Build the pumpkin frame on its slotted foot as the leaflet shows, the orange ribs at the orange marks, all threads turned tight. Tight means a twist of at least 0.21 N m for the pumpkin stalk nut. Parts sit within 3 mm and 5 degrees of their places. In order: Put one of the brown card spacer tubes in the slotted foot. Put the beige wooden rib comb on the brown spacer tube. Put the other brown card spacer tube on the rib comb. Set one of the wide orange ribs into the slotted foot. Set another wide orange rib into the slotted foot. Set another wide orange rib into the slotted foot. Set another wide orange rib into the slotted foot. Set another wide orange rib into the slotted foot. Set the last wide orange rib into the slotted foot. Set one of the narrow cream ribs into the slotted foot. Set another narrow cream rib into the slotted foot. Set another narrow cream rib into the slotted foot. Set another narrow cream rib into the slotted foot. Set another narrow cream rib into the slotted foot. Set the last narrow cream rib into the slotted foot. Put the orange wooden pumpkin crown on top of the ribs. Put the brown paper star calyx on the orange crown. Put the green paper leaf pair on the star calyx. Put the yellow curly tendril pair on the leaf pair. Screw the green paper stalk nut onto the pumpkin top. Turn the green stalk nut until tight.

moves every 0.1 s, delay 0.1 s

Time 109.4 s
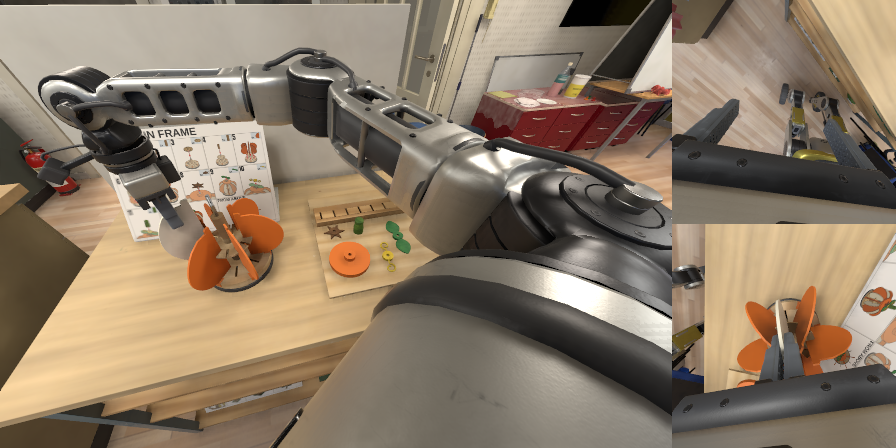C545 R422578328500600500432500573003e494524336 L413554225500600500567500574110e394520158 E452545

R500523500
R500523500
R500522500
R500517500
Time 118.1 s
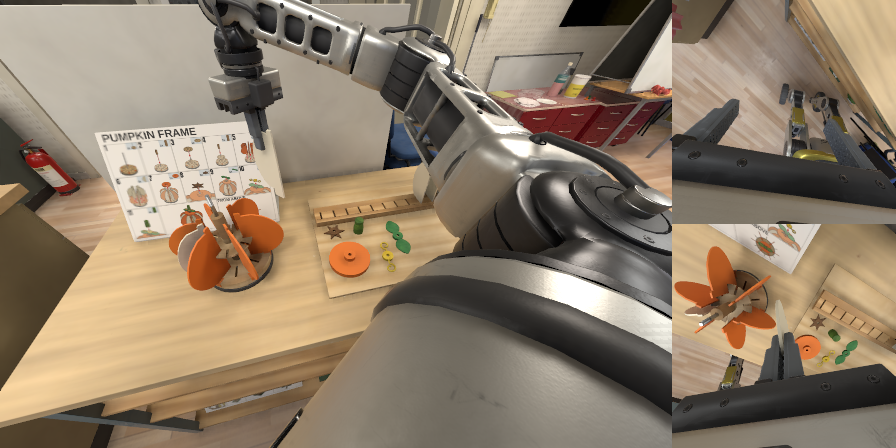C545 R458554361500600500557500582003e526519347 L413554225500600500567500574110e394520158 E452545

R443487477500484500500e445486479
R444492477501486501500e445492476
R448499478501490501500e450496473
R455510482500493500500
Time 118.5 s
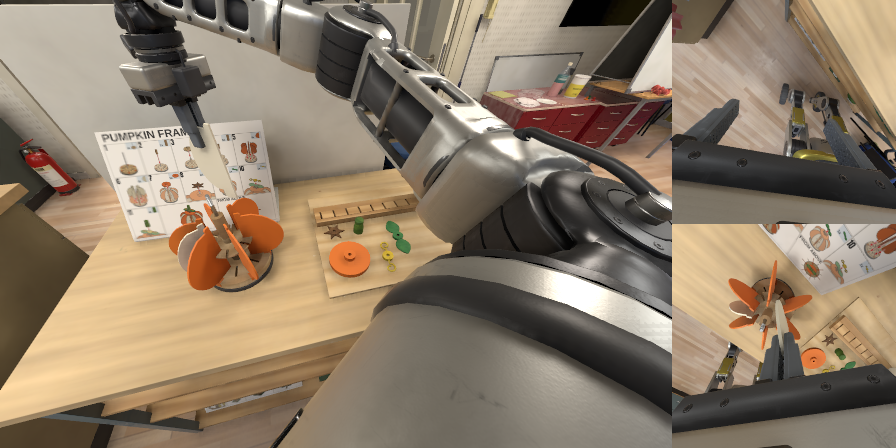C545 R433548351500600500535500594003e501512338 L413554225500600500567500574110e394520158 E452545

R468522488
R481532493500499501500
R492536498
R499533501
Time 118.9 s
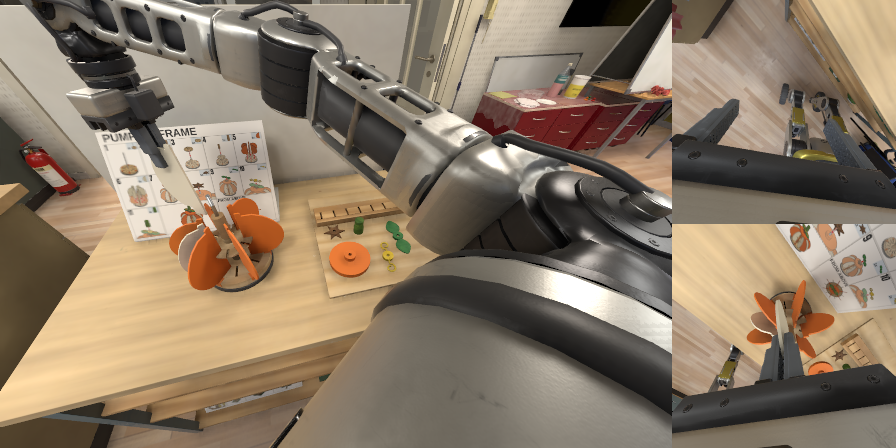C545 R419557345500600500529500596003e488516330 L413554225500600500567500574110e394520159 E452545

R501525501500500500500
R500516500
R500508500
hold
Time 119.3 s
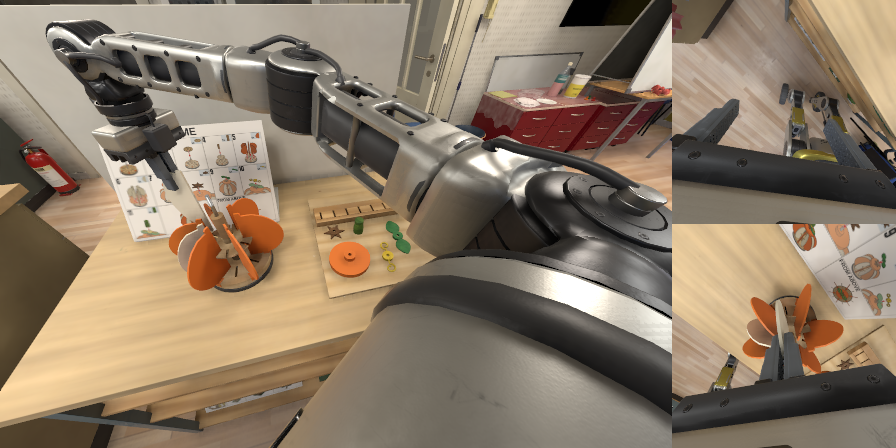C545 R418568345500600500529500596003e488521332 L413554225500600500567500574110e394520158 E452545

hold
hold
R500503500
R500507500
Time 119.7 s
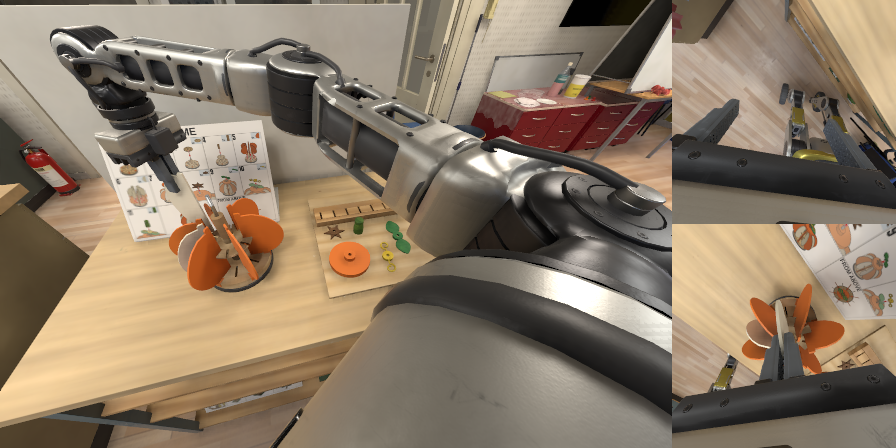C545 R418568345500600500529500596003e489522332 L413554225500600500567500574110e394520158 E452545

R500510500
R500512500
R500514500
R500517500
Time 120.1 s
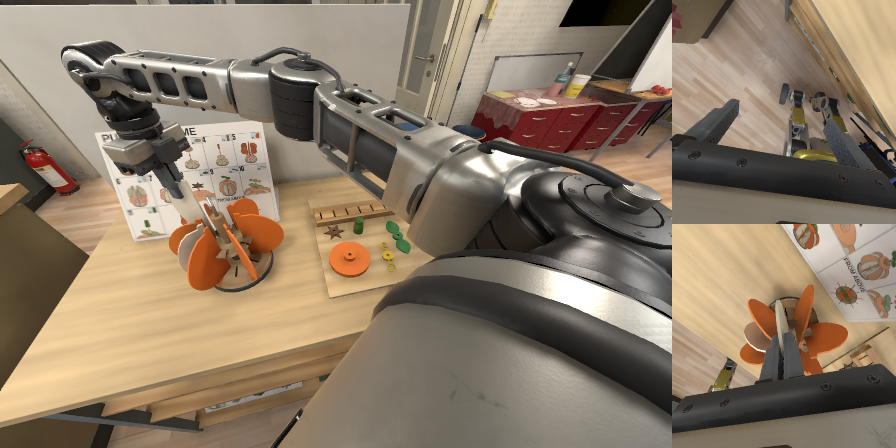C545 R418573345500600500529500596003e489524332 L413554225500600500567500574110e394520158 E452545

R500520500
R500522500
R499522500
R500523500
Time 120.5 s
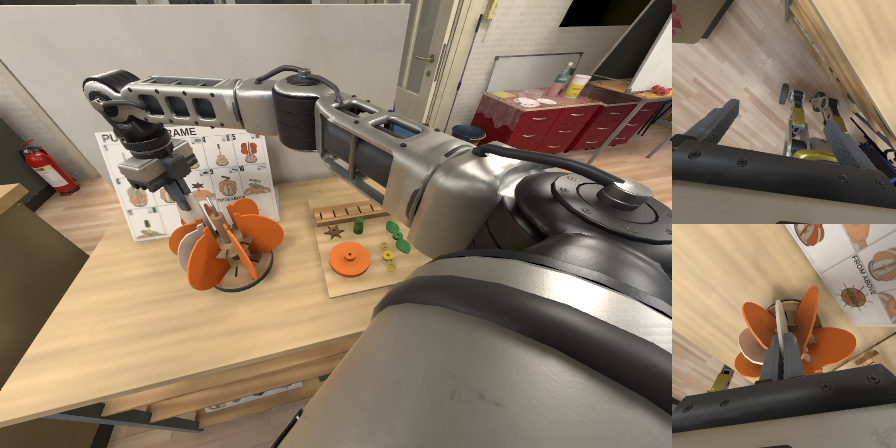C545 R418582345500600500529500596003e489528333 L413554225500600500567500574110e394520158 E452545

R500523500
R500522500
R499517500
R499512499
